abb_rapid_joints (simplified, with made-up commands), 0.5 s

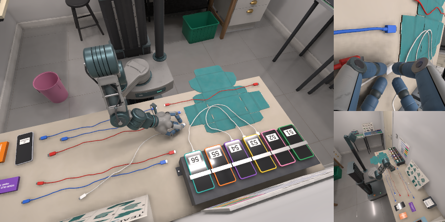R joints 51 -50 26 138 -51 11 -32, 422 126 845, 1 76 -64, 71 45 54, 21, tips 0 -19 157, 20 0 158, 0 20 158, -19 0 157. Torso joints 519. Base. Camera 779 -64 1668, -47 17 -86, 29 96 2
MoveAbsJ [50.6,-49.9,25.9,137.7,-51.1,10.7,-32.4], v10, fine, tool0;
g_MoveTo 20.6;
Set_thumb [0.0,-19.2,156.6];
Set_index [19.8,0.0,157.5];
Set_middle [0.0,20.3,157.5];
Set_ring [-18.9,0.0,156.9];
Set_torso [519.2];
Set_base [0.0,0.0,0.0];

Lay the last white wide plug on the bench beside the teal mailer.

MoveAbsJ [52.2,-51.1,22.2,138.1,-51.5,12.1,-29.6], v30, fine, tool0;
g_MoveTo 22.0;
Set_thumb [0.0,-19.0,156.0];
Set_index [15.2,0.0,155.2];
Set_middle [0.0,16.3,154.9];
Set_ring [-16.3,0.0,155.1];
